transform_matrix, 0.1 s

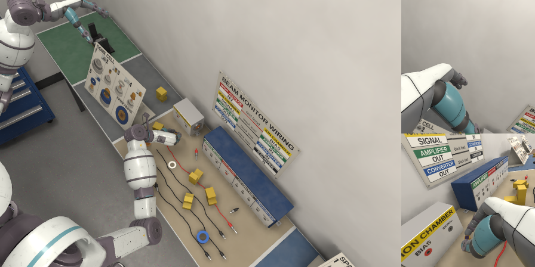R 764 -107 937, 73 2 -69, 3 -100 0, 2, tips 22 40 153, 24 72 154, 9 54 84. L 733 253 1474, 27 -73 -63, -96 -28 -9, 119, tips 21 14 152, 30 -130 154, 6 -130 154. Camera 116 -538 2293, 46 21 -86, 53 -85 8
right matrix: 0.686 0.029 0.727 0.764 0.017 -1.000 0.025 -0.107 0.727 -0.005 -0.687 0.937; gripper: 0.002; thumb: 0.022 0.040 0.153; index: 0.024 0.072 0.154; middle: 0.009 0.054 0.084
left matrix: 0.104 -0.957 0.272 0.733 -0.627 -0.275 -0.728 0.253 0.772 -0.094 -0.629 1.474; gripper: 0.119; thumb: 0.021 0.014 0.152; index: 0.030 -0.130 0.154; middle: 0.006 -0.130 0.154

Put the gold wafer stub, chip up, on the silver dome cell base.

right matrix: 0.651 0.303 0.696 0.715 0.202 -0.953 0.227 -0.125 0.732 -0.007 -0.682 0.948; gripper: 0.000; thumb: 0.023 0.049 0.151; index: 0.025 0.063 0.152; middle: 0.009 0.054 0.081
left matrix: 0.104 -0.956 0.273 0.732 -0.629 -0.276 -0.727 0.252 0.770 -0.096 -0.630 1.475
